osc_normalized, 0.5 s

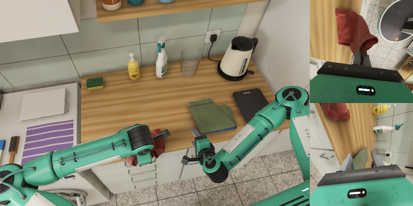R 481 -24 1013, 86 7 -50, 50 4 87, 60. L 418 207 1070, 14 1 -99, -99 -9 -14, 7. Base. Camera 113 197 1871, 56 -8 -83, -17 -99 -2

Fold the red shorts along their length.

[0.000, 0.000, 0.000, 0.000, 0.000, 0.000, -0.10, 0.111, 0.015, -0.091, -0.022, 0.146, 0.008, 0.88, 0.000, 0.000, 0.000]
